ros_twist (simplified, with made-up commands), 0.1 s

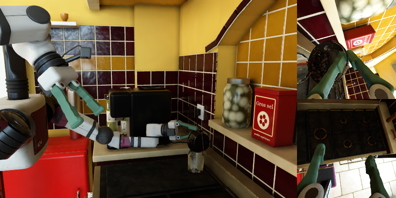R 295 -298 1297, 57 -22 -79, -36 -93 0, 100. L 731 96 1111, 80 -59 11, -8 8 99, 1. Camera 334 -797 1409, 20 97 -16, 98 -20 0

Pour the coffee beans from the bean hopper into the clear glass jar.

right_twist: {linear: {x: 0.000, y: 0.000, z: 0.000}, angular: {x: 0.00, y: 0.00, z: 0.00}}
right_gripper: {position: 0.100}
left_twist: {linear: {x: -0.002, y: 0.006, z: 0.003}, angular: {x: 0.00, y: 0.00, z: 0.00}}
left_gripper: {position: 0.000}
